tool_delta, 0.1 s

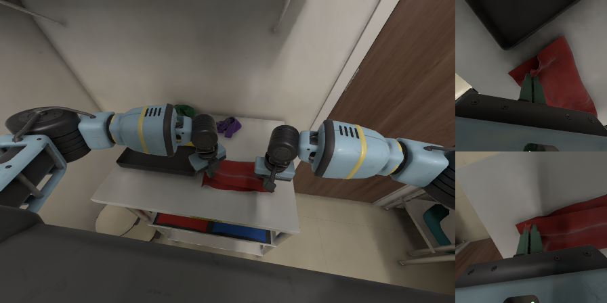R 138 482 258, 0 100 -1, -99 0 16, 2. L -63 482 303, 0 100 1, 81 0 59, 2. Base. Head 8 50. Camera 517, 0 76 65, 100 0 0

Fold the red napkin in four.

R501500502500500500498 L499498502500500500498 B500500500
